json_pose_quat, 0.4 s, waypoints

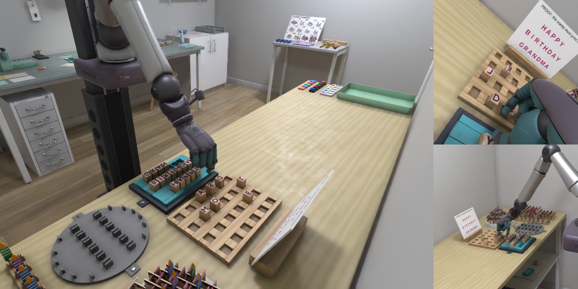R 608 -100 71, 0 1 -100, 100 4 0, 14, tips 15 26 125, 16 67 125, 6 43 73, -10 40 65, -22 39 58. Camera 1024 -537 503, -55 66 -51, 76 65 2
{"arm": {"position": [0.608, -0.100, 0.071], "rotation": [0.001, -0.694, -0.720, -0.003], "gripper": 0.014, "thumb": [0.015, 0.026, 0.125], "index": [0.016, 0.067, 0.125], "middle": [0.006, 0.043, 0.073], "ring": [-0.010, 0.040, 0.065], "little": [-0.022, 0.039, 0.058]}}

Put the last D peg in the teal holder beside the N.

{"arm": {"position": [0.653, -0.081, 0.052], "rotation": [0.002, -0.696, -0.718, -0.002], "gripper": 0.013, "thumb": [0.015, 0.027, 0.125], "index": [0.016, 0.066, 0.125], "middle": [0.006, 0.043, 0.074], "little": [-0.021, 0.039, 0.060]}}
